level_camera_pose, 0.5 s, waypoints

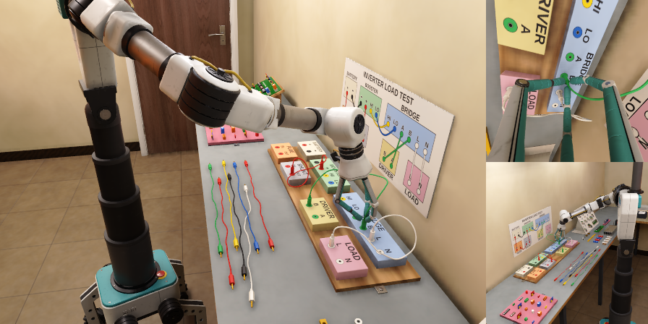R 326 625 833, 28 96 -2, 96 -28 -8, 11, tips 0 -11 196, 10 8 198, -10 7 198. Base. Camera 703, -1 47 88, 100 2 0
R581656458528596498596472492011t500500500i500500500m500500500 B500500500

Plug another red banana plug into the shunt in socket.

R566633459520598496595482527024t500493502i505502501m495502501
